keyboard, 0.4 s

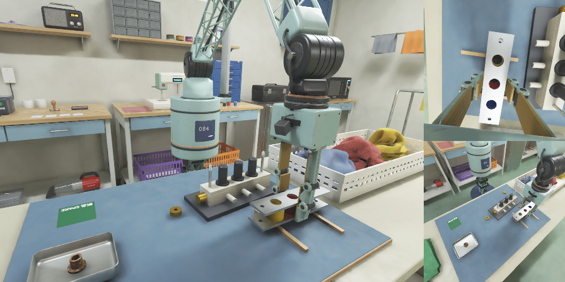R 204 304 498, 0 100 0, -49 0 87, 51. Base. Camera 354, 1 29 96, 100 -3 0

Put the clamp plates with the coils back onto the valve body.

> a14 r60 w12 q1 x10
